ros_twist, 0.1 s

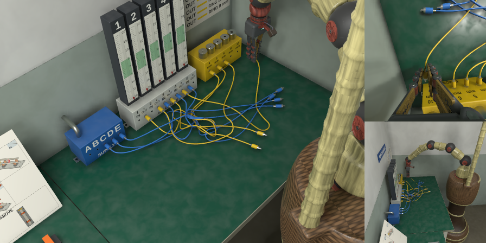R 796 -107 71, 5 1 -100, -27 96 0, 12. Base. Camera -396 584 1186, 64 -20 -74, -36 -93 -6

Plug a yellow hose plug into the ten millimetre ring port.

twist: {linear: {x: 0.064, y: 0.030, z: -0.025}, angular: {x: -0.03, y: -0.06, z: 0.35}}
gripper: {position: 0.000}
cmd_vel: {linear: {x: 0.000, y: 0.000}, angular: {z: 0.00}}
